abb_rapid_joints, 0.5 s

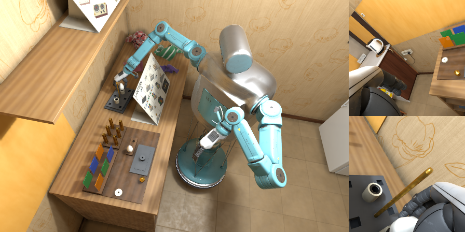R joints 71 94 -107 89 56 -17 50, 359 -625 93, 0 0 -100, 91 -41 0, 29, tips 15 24 125, 23 68 126, 7 68 126. L joints 84 44 -51 140 69 -115 80, 376 171 387, 0 0 -100, -100 0 0, 96, tips 15 12 123, 21 -106 124, 4 -106 125. Torso joints 377. Base. Camera 807 391 1271, -41 -41 -82, -77 63 7
T_ROB_R: MoveAbsJ [71.0,94.3,-107.1,89.1,55.8,-17.0,50.1], vmax, fine, tool0;
T_ROB_R: g_MoveTo 29.3;
T_ROB_R: Set_thumb [15.1,23.9,124.7];
T_ROB_R: Set_index [23.4,68.4,125.5];
T_ROB_R: Set_middle [6.6,68.1,125.8];
T_ROB_L: MoveAbsJ [83.8,43.9,-50.8,140.0,69.3,-115.3,79.8], vmax, fine, tool0;
T_ROB_L: g_MoveTo 96.0;
T_ROB_L: Set_thumb [15.2,12.0,123.1];
T_ROB_L: Set_index [21.2,-105.7,124.2];
T_ROB_L: Set_middle [4.1,-106.2,125.3];
Set_torso [377.1];
Set_base [0.0,0.0,0.0];

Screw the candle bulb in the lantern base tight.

T_ROB_R: MoveAbsJ [73.6,92.6,-108.3,94.2,37.6,-34.2,84.6], vmax, fine, tool0;
T_ROB_R: g_MoveTo 12.0;
T_ROB_R: Set_thumb [16.1,40.9,119.7];
T_ROB_R: Set_index [22.7,59.7,123.4];
T_ROB_R: Set_middle [6.5,58.9,122.6];
Set_base [-0.1,-0.1,0.0];
